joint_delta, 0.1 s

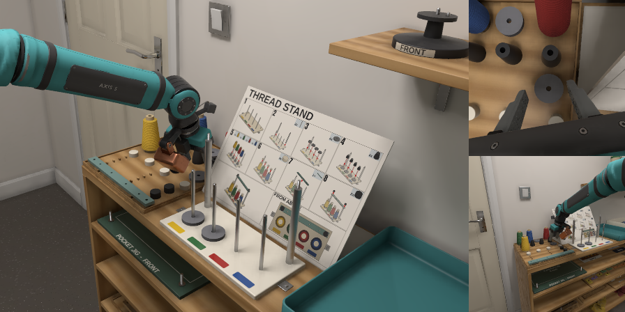R joints 21 1 111 10 47 154, 689 -205 59, 37 0 -93, 0 -100 0, 60. Camera -221 -841 648, 77 44 -46, 52 -86 4

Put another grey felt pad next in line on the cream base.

R501501502501497498500
